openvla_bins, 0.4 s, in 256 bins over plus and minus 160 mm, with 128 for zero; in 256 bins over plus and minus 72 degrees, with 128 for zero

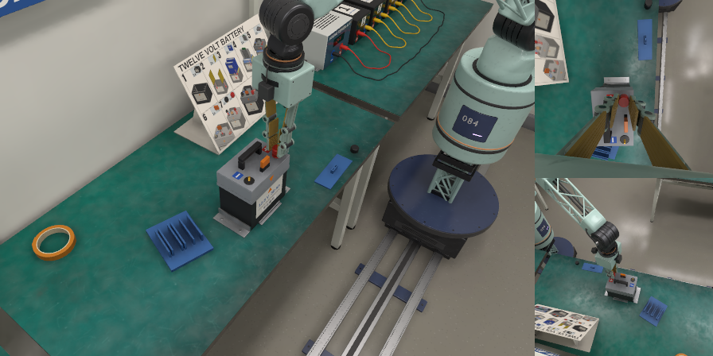R 26 -87 1100, -3 69 72, 71 53 -47, 26. Base. Camera 932, 3 -69 -72

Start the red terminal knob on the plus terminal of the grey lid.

128 129 129 129 101 100 59 128 128 128
